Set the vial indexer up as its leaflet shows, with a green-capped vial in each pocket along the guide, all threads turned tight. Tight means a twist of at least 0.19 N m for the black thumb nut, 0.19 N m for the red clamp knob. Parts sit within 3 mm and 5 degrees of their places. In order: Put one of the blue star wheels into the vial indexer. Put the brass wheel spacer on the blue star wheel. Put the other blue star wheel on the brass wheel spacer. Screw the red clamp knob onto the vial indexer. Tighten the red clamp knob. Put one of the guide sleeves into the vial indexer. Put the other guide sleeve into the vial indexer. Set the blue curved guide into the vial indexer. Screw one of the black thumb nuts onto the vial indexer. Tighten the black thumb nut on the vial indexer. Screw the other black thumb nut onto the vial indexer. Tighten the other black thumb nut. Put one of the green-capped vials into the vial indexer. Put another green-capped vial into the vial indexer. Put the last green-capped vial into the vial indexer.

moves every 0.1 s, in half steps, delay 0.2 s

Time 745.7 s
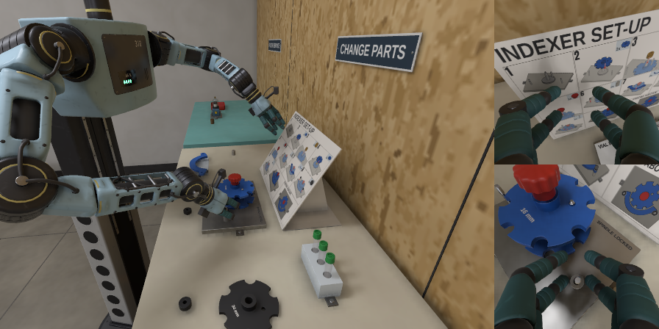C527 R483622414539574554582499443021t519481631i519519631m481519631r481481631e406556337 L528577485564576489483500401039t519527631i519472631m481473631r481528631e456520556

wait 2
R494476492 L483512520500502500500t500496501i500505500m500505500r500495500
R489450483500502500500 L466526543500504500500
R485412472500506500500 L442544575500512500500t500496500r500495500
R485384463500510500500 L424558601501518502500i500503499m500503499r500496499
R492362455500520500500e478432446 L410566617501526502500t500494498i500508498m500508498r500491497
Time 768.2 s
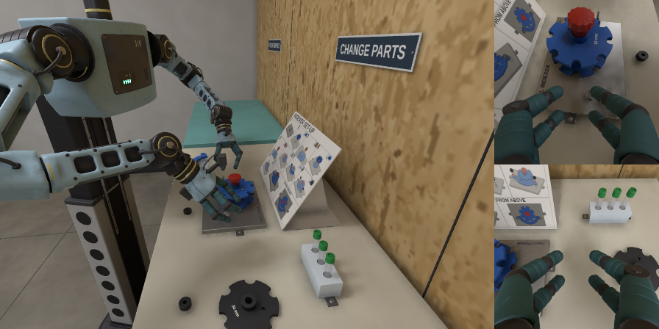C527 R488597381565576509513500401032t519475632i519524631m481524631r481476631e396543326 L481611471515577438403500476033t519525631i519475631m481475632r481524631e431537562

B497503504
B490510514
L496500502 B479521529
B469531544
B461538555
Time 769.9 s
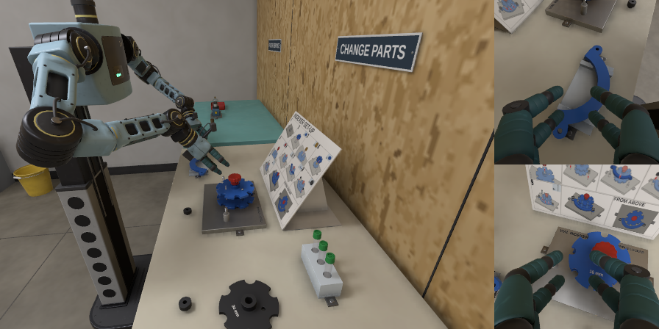C527 R475597445559576528542500409032t519475632i519524631m481524631r481476631e403543366 L441611529533577445414499448033t519525631i519475631m481475632r481524631e366538601

hold
hold
R489510517500496500500 L506512524499504498500
R474518541500488500500 L508522550496508497500
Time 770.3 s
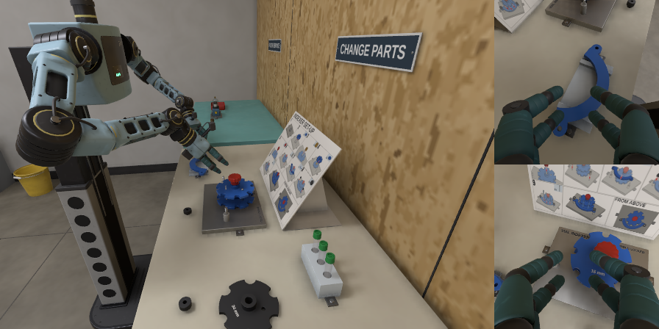C527 R474597446559576527542500409032t519475632i519524631m481524631r481476631e403543366 L440611529533577445414500448033t519525631i519475631m481475632r481524631e366537601

R456530571500468500500 L511532564495510496500
R444536592501446497500 L513536563495510496500
R437542608502430499500 L510528545
R432544612504420498500
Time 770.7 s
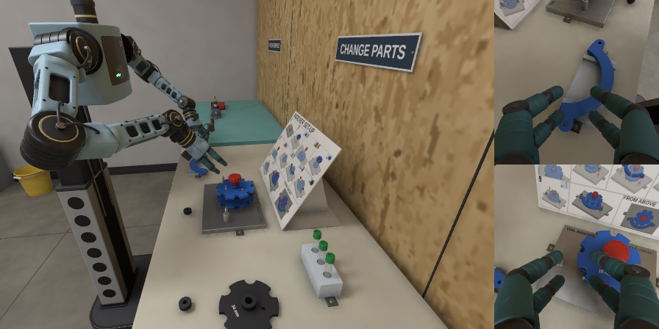C527 R471600452557576532549500413032t519475632i519524631m481524631r481476631e403548369 L442614536532575442413500452033t519525631i519475631m481475632r481524631e367536601

R430542616504414498500e546516532
R428540617504414498500e557514540
R431540615504418498500
R438544609503426501500
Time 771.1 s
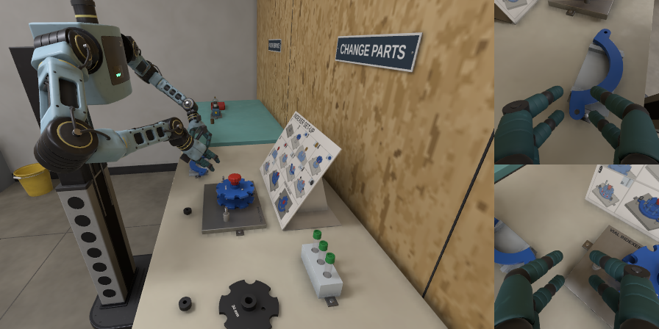C527 R462606468543575550576500435032t519475632i519524631m481524631r481476631e406550372 L443617540531574441411500453033t519525631i519475631m481475632r481524631e367537601

R451548589503444501500
R468548564503464501500
R483536536500480500500
hold
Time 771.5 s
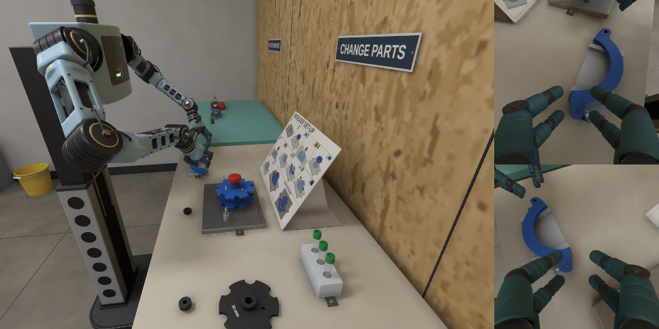C527 R452613485520574564595500470032t519475631i519524631m481524631r481476631e415554381 L443617540531575441412500453033t519525631i519475631m481475632r481524631e367537601

R496506505500496500500
hold
hold
R499500498
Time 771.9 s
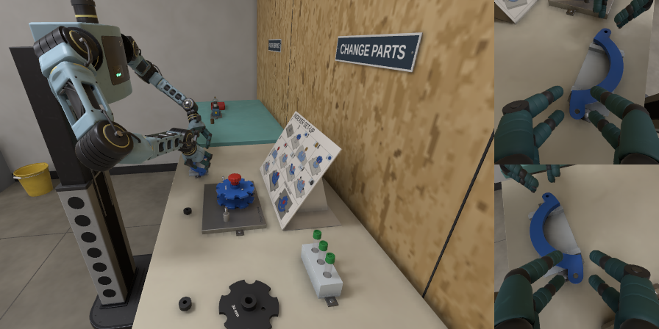C527 R450617490515574565598500478032t519475631i519524631m481524631r481476631e417556385 L443617540531575441412500453033t519525631i519475631m481475632r481524631e367537601

hold
hold
R499500498
L498500496
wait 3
R499516507 L500516491
R498532514500502500500t500506500i500494500m500495500r500505500 L502534487t500494500i500506500m500506500r500495500
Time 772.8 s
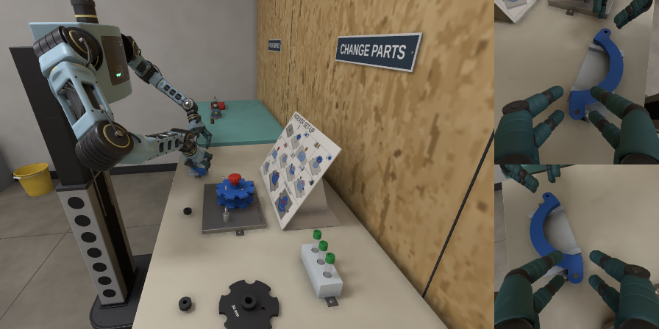C527 R450618490514574565598500478032t519475631i519524631m481524631r481476631e417556385 L443617540531574441412500453033t519525631i519475631m481475632r481524631e367537601

R499542519 L503544485
R499538516t500506500r500505500 L504540487500500500500t500494500m500506500
R500526509t500506500i500494500m500495500r500505500 L502526490t500494500i500506500m500506500r500495501
Rt500506500i500494500m500495500r500505500 Lt500494500i500505500m500506500r500496501
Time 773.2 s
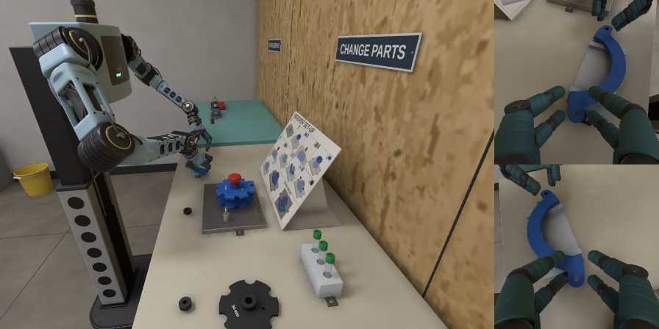C527 R450621492515574565598500478025t519479632i519521631m481522631r481478631e417558387 L443621538531574441411500454026t519521631i519479631m481479632r481521631e367541599

Rt500506500i500494500m500501500r500501500 Lt500494500i500505500m500501500r500501500
Rt500506500i500494500m500501500 L498502496t500494500i500506500m500501499r500500499
Rt500506500i500494500 Lt500494500i500505500r500500499
Rt500506500i500494500 Lt500494500i500506500
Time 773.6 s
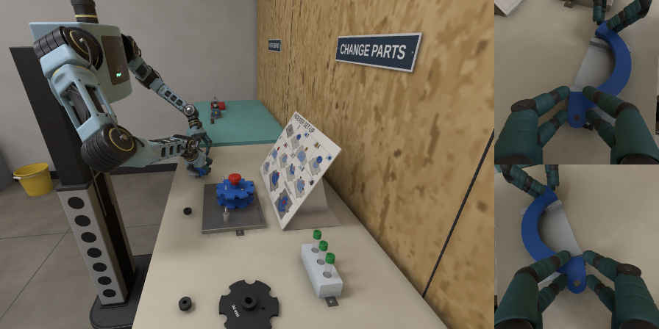C527 R450624493515574565597500478012t519486632i519515631m481520632r481480632e417559389 L444625537531574441411500454014t519514631i519485631m481481632r481520632e368543597

Rt500506500i500494500 Lt500494500i500506500
Rt500503499m500498499r500502499 Li500506500
Rt500504498i500494497m500492498r500508498 Lt500499500i500503500
Rt500508495i500487493m500484495r500516495 Lt500496498i500506497m500508498r500492498
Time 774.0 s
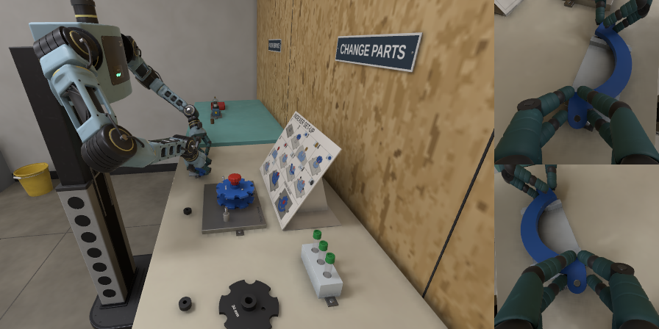C527 R450625493515574565597500478000t519493632i519508632m481521631r481480632e417559389 L444625537531574441411500454000t519506632i519491631m481481631r481521631e368544597

Ri500487492m500484494r500516494 Lt500495497
Rt500501499i500497498m500495498r500505498 Lt500491495i500512493m500514495r500486495
Ri500498499 Lt500497498i500504498m500505498r500495498
Ri500499499m500495499 Lt500498499m500505498
Lt500499499i500503498
hold
Ri500497499
R497496499 L497496499i500503499
R499480498 L497480499i500503499r500494499
R499462498 L497462499
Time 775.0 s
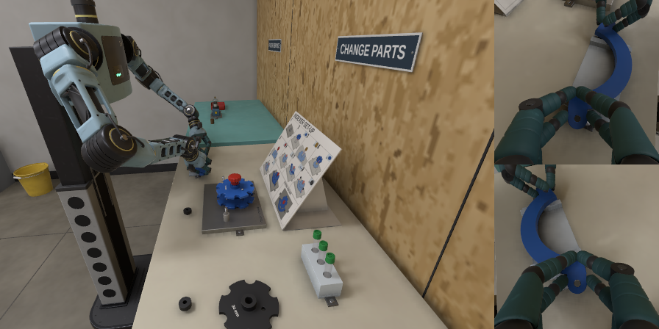C527 R450625493515574565597500478000t519494630i519507630m481520631r481481631e417559389 L444625537531574441411500454000t519506630i519493630m481482631r481520631e368544597

R499450498 L499450498
R497450499 L499448498
R497464499 L499462498
R499478498
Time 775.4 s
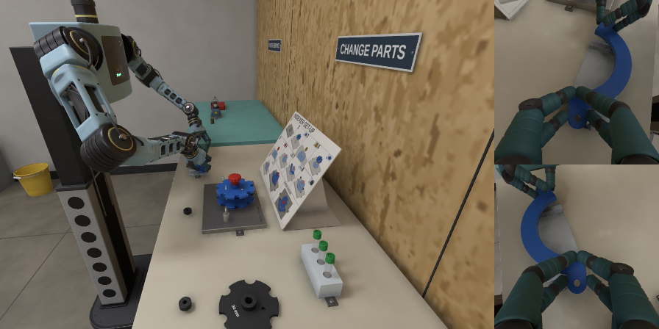C527 R450619493515574565597500477000t519494630i519507630m481520631r481481631e417558388 L444620537531575441412500453000t519505630i519492630m481482631r481520631e367540600

R499490498 L499490498
hold
hold
hold
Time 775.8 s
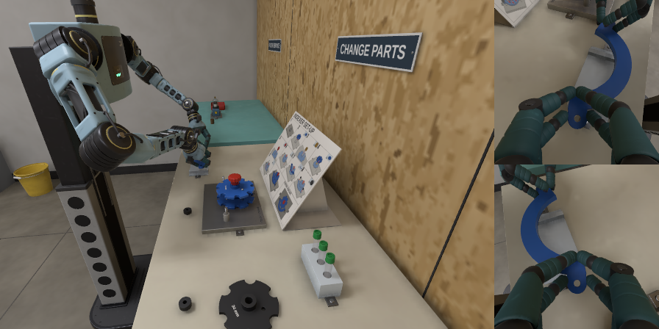C527 R450616493515574565597500477000t519494630i519507630m481520631r481481631e417557387 L444616537531574441411500453000t519505630i519492630m481482631r481520631e367538600

hold
hold
R497498499
hold
hold
hold
hold
hold
hold
hold
hold
hold
hold
hold
Lt500497499i500504498
hold
hold
Lt500498499
Li500503499
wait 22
R490482485 L490480485
R482466466 L482464466
R472456429 L472454429
R467456393e471428405 L469456392500502500500
